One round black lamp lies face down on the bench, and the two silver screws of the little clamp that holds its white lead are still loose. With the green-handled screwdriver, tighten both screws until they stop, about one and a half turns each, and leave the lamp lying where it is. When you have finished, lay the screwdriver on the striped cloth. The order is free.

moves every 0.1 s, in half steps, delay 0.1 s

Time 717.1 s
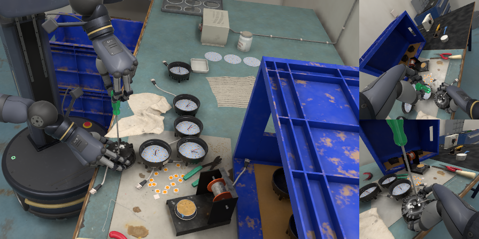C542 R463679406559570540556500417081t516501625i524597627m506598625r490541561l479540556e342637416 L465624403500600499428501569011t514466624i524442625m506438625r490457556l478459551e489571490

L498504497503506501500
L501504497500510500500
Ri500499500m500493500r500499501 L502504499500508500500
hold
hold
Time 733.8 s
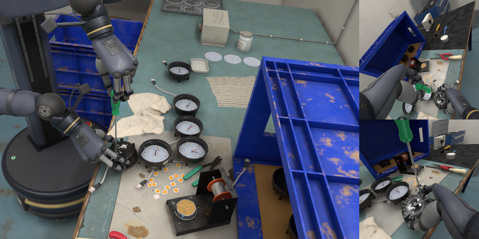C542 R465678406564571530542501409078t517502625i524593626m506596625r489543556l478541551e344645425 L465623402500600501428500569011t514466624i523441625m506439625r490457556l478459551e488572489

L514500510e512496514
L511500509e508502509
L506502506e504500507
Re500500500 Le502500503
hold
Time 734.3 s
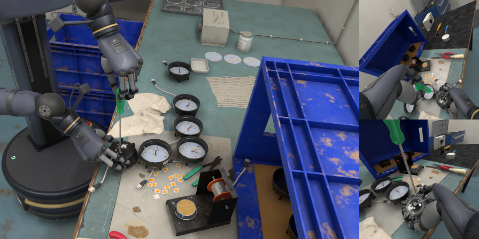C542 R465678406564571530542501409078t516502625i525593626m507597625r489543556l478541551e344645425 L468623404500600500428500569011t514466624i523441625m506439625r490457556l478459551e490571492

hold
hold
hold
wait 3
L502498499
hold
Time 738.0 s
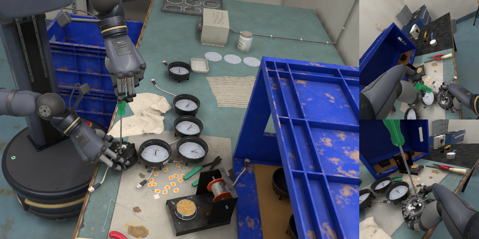C542 R465678406564571530542501409078t516502625i524593626m507596626r489543556l478541551e344645425 L469624403500600500449500586011t517466624i523441625m506440624r490457556l478459551e494572497

L499504498501502502500
Rt496532497i499484501 L500504500
hold
Lt498474489i498513495
hold
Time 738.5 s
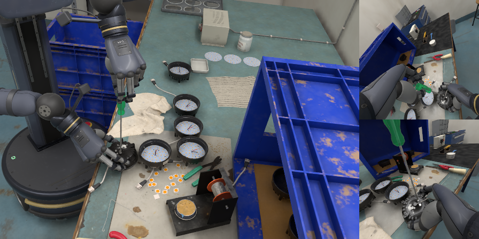C542 R465678406564571530542501409078t516502625i524593626m507596626r489543556l478541551e344645425 L469624403500600500450500586011t516466624i523441625m506440625r490457556l478459551e494572497

L500506500500504500500
L496506501500516500500t497474489
L494506502500530500500
L492506503501538502500
L494506502501540502500
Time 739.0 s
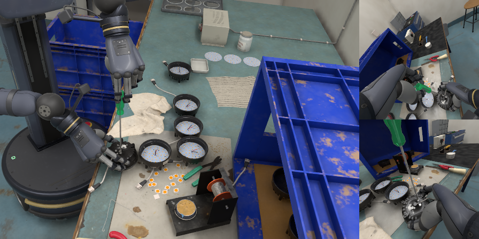C542 R465678406564571530542501409078t517502625i524593626m507596626r489543556l478541551e344645425 L468624403500600500462500593011t516466624i524441625m506440625r490457556l478459551e496573498

L496506501501542502500e511504517
L497506499501544502500
Rt495532496i499484500 L498506501500544500500
L498506501500542500500
L500506500501526502500
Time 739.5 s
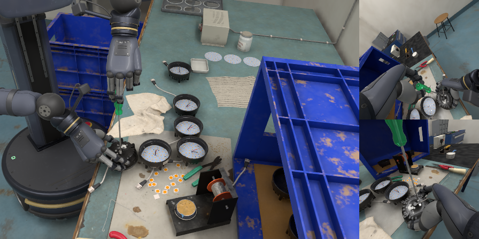C542 R465678406564571530542501409078t516502625i524593626m507596626r489543556l478541551e344644425 L467624404501600500499500600011t517466624i524441625m506440624r490457556l478459551e498574502

L502506499501510502500
L500506500
hold
L499506503501506502500t496474489
L499506503501524502500
L500506500503542501500
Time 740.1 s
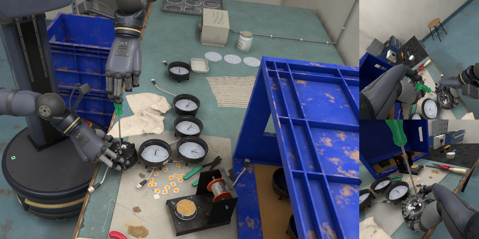C542 R465678406564571530542501409077t516502624i524593626m507596626r489543556l478541551e344645425 L467624404500600500508500600011t516466624i524441625m506440624r490457556l478459551e499576503

L500506500503552501500
L500506500501550502500
L500506500501532502500
Rt494532497 L498506501500514500500
L498506501
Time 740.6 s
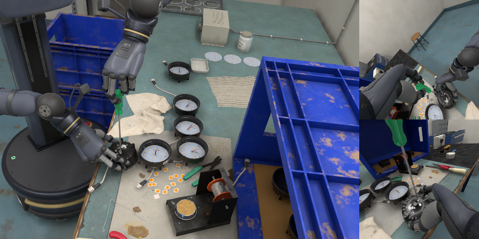C542 R465678406564571530542501409077t516502624i524593626m507596626r489543556l478541551e344645425 L467624403500600500543500590011t517466624i524441625m506440624r490457556l478459551e498580502

Lt495474489m499513494
L500506500503504501500
L500506500503522501500
L500506500503542501500t495474489m500514493
L500506500503552501500e480512473
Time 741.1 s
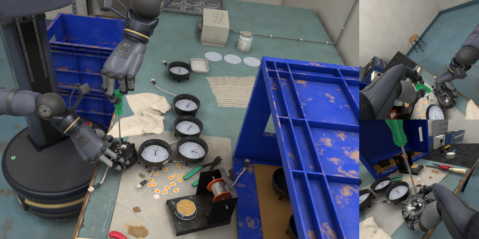C542 R465678406564571530541501409078t516502624i524593626m507596626r489543556l478541551e344645425 L467624404500600500549500587010t516466624i524441625m505440624r490457556l478459551e497581501

L500506500500552500500
L500506500500534500500
hold
hold
hold
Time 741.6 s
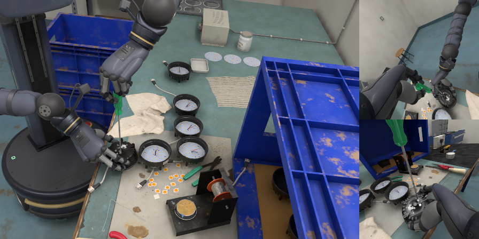C542 R465678406564571530541501409078t516502624i524593626m507596626r489543556l478541551e344645425 L467624404500600500574500568010t516466624i524441625m505440624r490457556l478459551e494583496

L500506500502518499500t494474489
L500508500502534499500
L500508500503544501500
L500508500503544501500
L500506500500530500500
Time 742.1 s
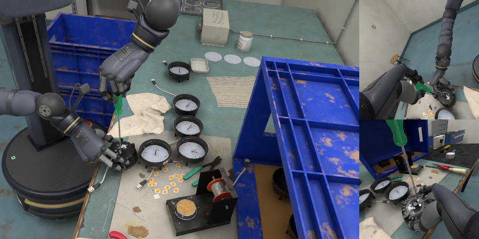C542 R465678406564571530541501409078t516502624i524593626m507596626r489543556l478541551e344645425 L467624404500600500585500553010t516466624i524441625m505440624r490457556l478459551e490583491

L501506502500514500500t493474488
hold
hold
L500508500502522499500
L502508499502544499500
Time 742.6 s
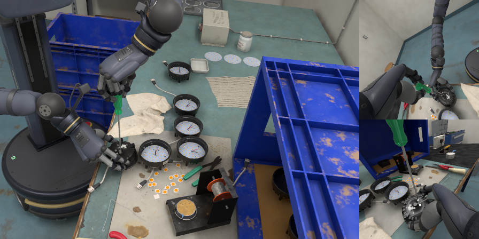C542 R465678406564571530541501409078t516502624i524593626m507596626r489543556l478541551e344645425 L467624404499600499592501540010t516466624i524441625m505440624r490457556l478459551e486583487

L500508500502554499500e433474439
L500508500502552499500e419470436
L501506502502534499500t491474489e437478455
hold
hold
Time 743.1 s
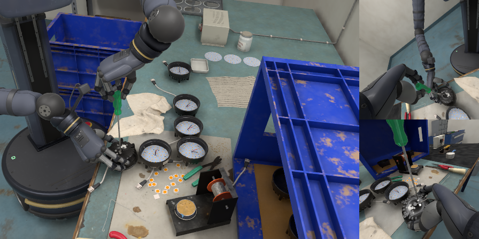C542 R465678406564571530541501409077t516502624i524593626m507596626r489543556l478541551e344645425 L467624403500600500600501505010t516465624i524440625m505440624r490457556l478459551e472578475

hold
R500504500497484499500
R501504497497468499500
R498504494498462501500 Lt490475489m500513494
R497504492498462501500 L501506502
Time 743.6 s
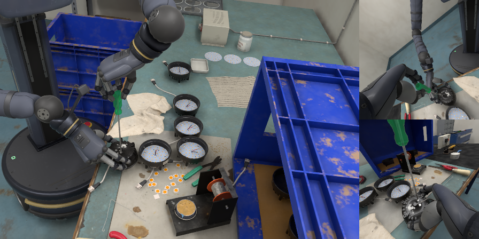C542 R465678407561571536550501414077t517502624i524593626m507596626r489543556l478541551e344641420 L467624403500600500600500505010t516465624i524440625m505440624r490457556l478459551e471578475

R497504492497462499500t492533497
R496504491497466499500
R498504489500478500500
R497504492
Lt490476489m501514494
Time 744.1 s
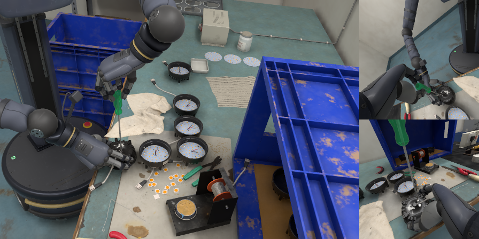C542 R465679406549571551572501430078t517501624i524592626m507595626r489543556l478541551e346626406 L467624404500600500600500505010t517465624i524440625m504440624r490457556l478459551e472578475

hold
R498504497497494499500
R497504495498484501500t491534496m501484498
R497504492498474501500e517478486
R498504489498468501500
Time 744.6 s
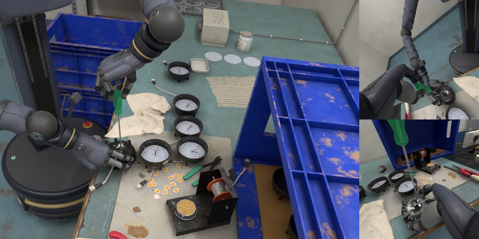C542 R465679406546571553575501434077t517501625i524592626m507595626r489543556l478541551e347624404 L467624404500600500600500505010t517465624i524440625m505440625r490457556l478459551e471578475

R500504493497466499500
R499504496499474498500 Lt490476489m501512494
R499504498499486498500
hold
hold
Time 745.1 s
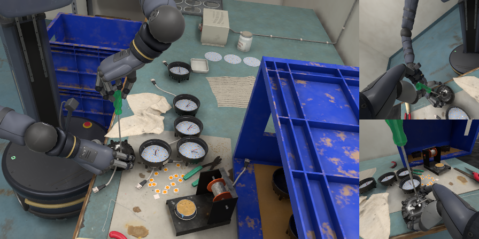C542 R464679405535571561586501450077t517501625i524592626m507595625r489543556l478541551e352624405 L467624403500600500600500505010t518465624i524440625m505441625r490457556l478459551e472577475

hold
hold
Rt490534496i499486501m501483499
hold
hold
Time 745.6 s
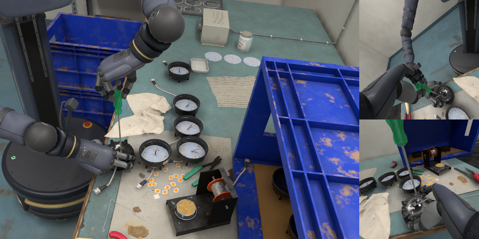C542 R464679405535571561586501450077t517501625i524592626m507595625r489543556l478541551e352624405 L467624404500600500600500505010t518465624i524440625m505441625r490457556l478459551e472577475

hold
hold
R499504496498486501500
R499504496498476501500
R501504494499472498500t489533496
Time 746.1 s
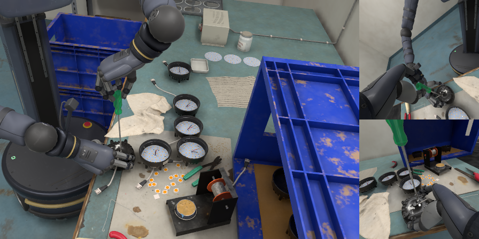C542 R464679405533571562588501452077t517501625i525592626m507595625r489543556l478541551e353624405 L467624404500600500600500505010t519465624i524440625m505441624r490457556l478459551e472578475

R501504494499474498500
R499504496500482500500
hold
hold
hold
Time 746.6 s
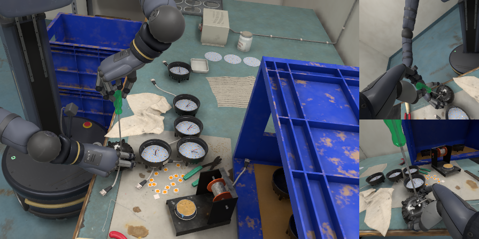C542 R464678404523571567594502466077t516502624i524592626m507595625r489543556l478541551e359625407 L467624404500600500600500505010t520465624i524439625m505441624r490457556l478459551e472577475

hold
hold
hold
hold
hold
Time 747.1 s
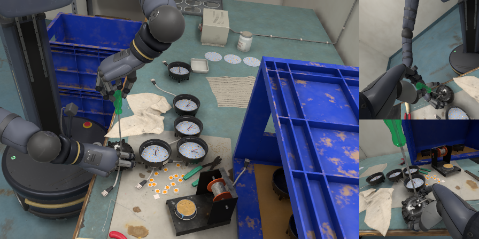C542 R464678404523571567594502466077t516502624i524592626m507595625r489543556l478541551e359625407 L467624404500600500600500505010t520465624i524439625m505441624r490457556l478459551e472577475

R497504499497510499500
R497504502497526499500
R495506503499532498500e457490485
R496508505499530498500
R500508507499520498500t495533497m501482499
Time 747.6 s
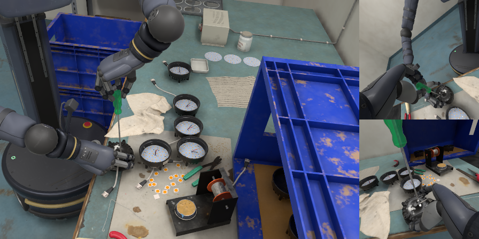C542 R464678404533571562587502451077t512502624i525592626m507596625r489543556l478541551e352623404 L467624403500600500600500505010t519465624i524439625m505441624r490457556l478459551e472577475

hold
Rt499533497 Lt489475488
hold
R502502499500500500500t501532497 L503508501
hold
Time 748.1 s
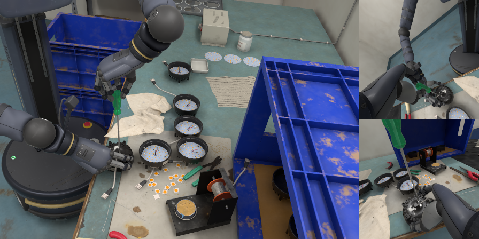C542 R464678404538572559583503444077t510502624i525592626m508596626r489543556l478541551e350620402 L467624403499600500600501505010t518465624i524440625m505440624r490457556l478459551e472578475

Rt502532497i497486500
hold
Rt503533497m500482498 L501506502
R502500499500500500500
Rt504533497
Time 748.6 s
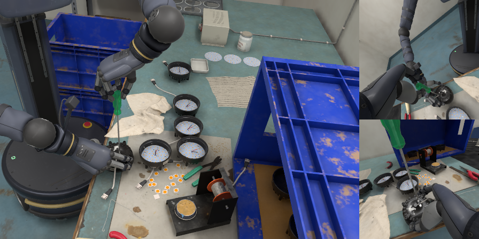C542 R463678404537572559583504444077t512502624i524592626m507596626r489543556l478541551e350620402 L467624403499600500600501505010t517465624i524440625m505440624r490457556l478459551e472578475

hold
hold
R500500500t501525499i498490500m500487499
Rt500508500i500496500m500496500
Rt499499500i500501500m500501500
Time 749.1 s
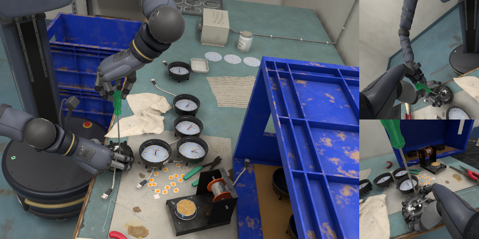C542 R464678404537572559582504444077t514502624i524592626m507596625r489543556l478541551e350620402 L467624403499600500600501505010t516465624i524440625m505440624r490457556l478459551e471577475

Rt499498500i500502500m501502500
Rt498497500i500503500m501503500
Rt499495500i500503501m500505500
Rt500490499i500507500m500508500r500500503l500500503 L501504502t502476490i498509496m500516493
Rt501492500m499504500r500499504l500499503 Lt503476491
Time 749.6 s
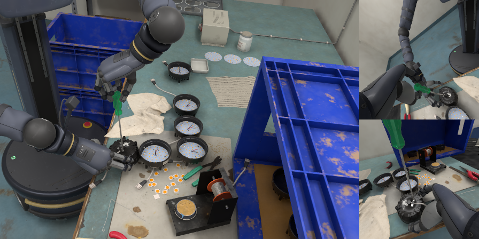C542 R464678404537572559583504444087t513497624i524597626m507600625r489543556l478541551e350620402 L467624404499600500600501504008t505464622i523445624m506438625r490457556l478459551e471578475

Ri500507498r501498507l501498506 Lt506477491i499507497
Ri500503499r500499504l501499504 Lt507477491
R500498500i500501500r500501504l500500503 Lt509477492i499506498m498515494
R499490503497500495500r500500502l500500502 L500504500500492500500
R498478501r500500502 L500504500500484500500t510478492
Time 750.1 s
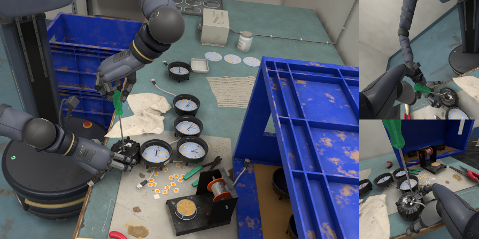C542 R464677404537572559583503444096t515490624i524604625m506603625r490542563l478540557e349620402 L467624404500600500600500505008t505465622i524446624m507438625r490457556l478459551e473578476

R490462488 L503504501500486500500
R479450468497500502500t501507501i500498500m500496500r500499502l501499502 Lt510479492
R468450454488502510500t501515501i500490500m500488500 Lt510479492i498506497
R461456449479504519500
R464466452474506522500t500511500m500488500 L500506500t510479493i498507497
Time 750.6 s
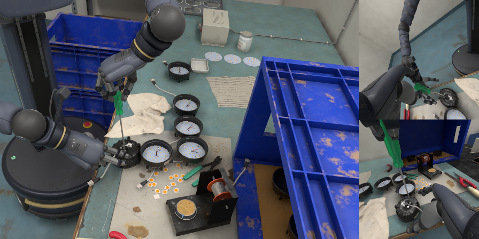C542 R459668398537575555582501443087t515497625i524598627m506599625r490540566l479539559e345614398 L467624404499600500599501512009t507465623i524444624m506438625r490457556l478459551e476579479

R471478459472506523500t499510500i500493499m500488500 Lt511478492i498508497m499516493
R473486463473506525500t499511500i500490500m500488500 Lt512477491i498509496
R473488463473506525500t500505500i500489500m500495500e501464487
R474492464472506523500t500503500i500491500m500495500
R476494468472506523500t500502500i500496500 Lt513475490m500517492
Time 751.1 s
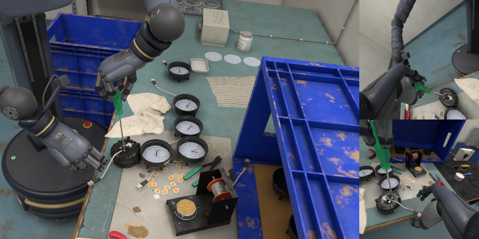C542 R450662386521592532578504438053t515513625i524583626m506581625r490540566l479539560e342602393 L467624404499600500599501512009t508465623i524444624m506438625r490457556l478459551e476579479

R479498471472506526500i500497500
R482500473472506526500t501505499i500496499m500497499r500500499l500501499 Lt513475490i497510496
R486506478472506523500t500501500i500499500m500499500r500500501l500501500 Lt513475490
R487510480472506523500r500500501 Lt514475490
R490518485473506525500r500500501
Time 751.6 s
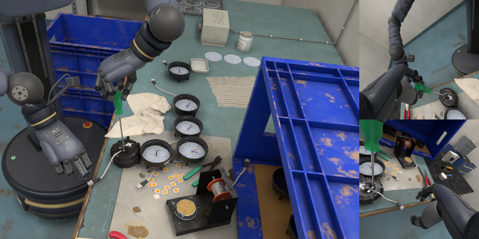C542 R444662378501600506574503432044t515517624i524576625m506577625r490540566l479539559e345598392 L467624404499600500599501512009t510465623i524443624m508438625r490457556l478459551e476579479

R493522490472506526500e543498503
R499528496472506526500r500500499
R502532499472506523500
R504538502472506523500 Lt513475489m498516492
R505538504472506523500
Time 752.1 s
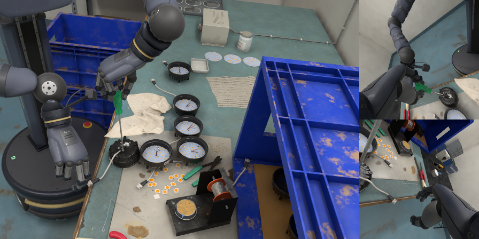C542 R441669374477595479569501427047t515516625i524578626m506577625r490540566l479539560e359600394 L467624404499600500599501512010t512466623i524443624m508438625r490457556l478459551e476579479

R504530502477506520500
R504522502484504515500 Lt510474489i496514494
R503512501
hold
R499502498
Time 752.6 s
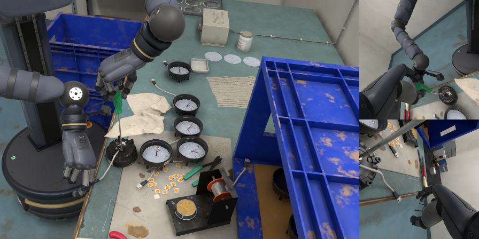C542 R441675374464587467566499425047t515516625i524578626m506577625r490540566l479539560e367604398 L467624404499600500599501512011t517466624i524441625m507439625r490457556l478459551e476579479

R500502500500500500500 Lt508473488i497516494m498516492
R500498500501500497500t500501500i500499500
R498484501506500491500t501506499i500497499m500497499l500500499
R494468502513500484500t500503500i500497500m500497500l500499500e463478481
R491454501519500478500t500506499i500497499m500497499l500500499
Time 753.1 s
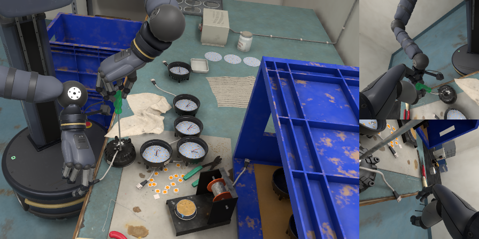C542 R441673375468589469566498425043t515518624i524576625m506576625r490540566l478539559e363602396 L467624404499600500599501512009t518466624i524441625m504442624r490457556l478459551e476579479

R491452504523500473500t499500500i500499500m500499500l501500500 Lt506473488m501513493
R494452506523502470500
R497456507525502472500t500499500 Lt505473489
R499462510525500472500 L502506503
R502468511523500470500 L503506505t504474489m500512494
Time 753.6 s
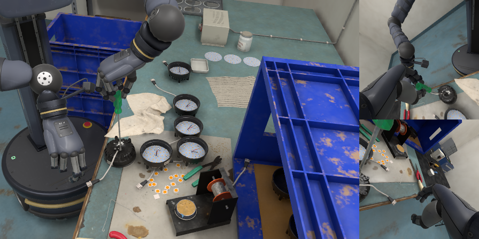C542 R440661377491599489565497424040t515520624i524574625m506574625r490540566l479539559e348598392 L467624404499600500599501512010t518466624i524441625m505441624r490457556l478459551e477579479

R504474514523500470500t501505500i500498500m500498500r500500499 L503506508
R506476513523500473500t500499500i500501500m500501500r500500501e461496499 L503506508t503475490i497515494
R507480514523500473500t500504500i500498500m500498500r500500499e462496501 L504506509
R508480516523502470500t500499500i500501500m500501500r500500501 L503506508
R508484519525502472500t500499500i500499500m500499500 L503506505
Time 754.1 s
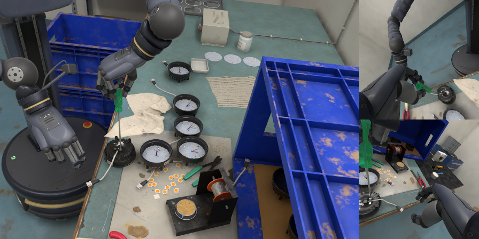C542 R442654381515599508564496423038t515521624i524574625m506574625r490540566l479539559e339597392 L467624406499600500599501512010t518466624i524441625m505441624r490457556l478459551e480579481

R509484518525500472500t500499500 Lt502475490m500511494
R510486515523500470500t500499500 L503506501502500499500
R511488517523500470500m500501500
R512486518522500471500t500505500i500498500m500498500r500500499
R512486518525500472500t500499500i500501500m500501500 L500506500
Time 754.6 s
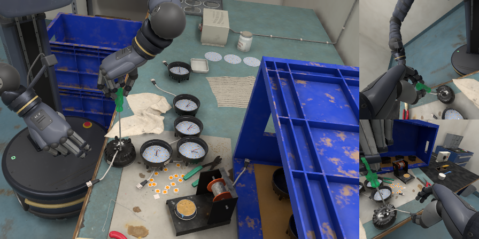C542 R446649387543585530562496422037t515521624i524573625m506574625r490540566l479539559e329601394 L467624406500600500599500512010t517466624i524441625m505441624r490457556l478459551e481580482

R512488518525502472500t500504500i500498500m500498500
R514488517523502470500t500498500i500500501m500500501r500500501 Lt501475490
R515488519523500470500i500499500m500499500e490512507
R514488517522500471500t500499500
R517486518522500471500t500499500
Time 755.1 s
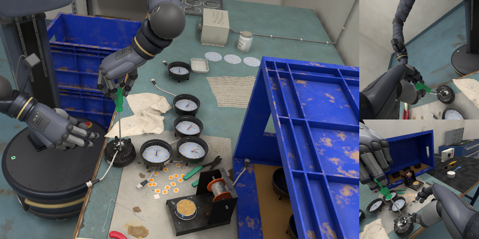C542 R450645392561565544561497421035t515522624i524572626m506573625r490540566l479539559e326604396 L467624406500600500599500512010t517466624i524441625m505441624r490457556l478459551e480580482

R518486520525500472500t500501500i500499500r500500499
R519486518525502472500t500500501i500499500m500499500
R521488517525502472500t500501500i500501500m500500501 Lt501474490m500512495
R524486518523500470500t500505500i500498500m500498500r500500499
R527484518523500470500t500501500i500501500m500501500r500500501
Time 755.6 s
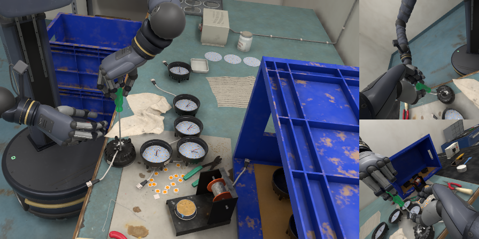C542 R456639398576533556559498420034t515523625i524571625m506572625r490540566l479539559e327611398 L467624406500600500599500512010t517466624i524441625m505441624r490457556l478459551e480579482

R530486521522500471500i500499500m500499500r500500501
R534490523523502473500t500499500 Lt500476490
R535494525519502478500t500505499i500497500m500497500r500500499
R531498522513500484500t500501500i500498500r500500499 Lt500477491i497514495m501511495
R519500514506500491500t500504499m500498499 Li497513495
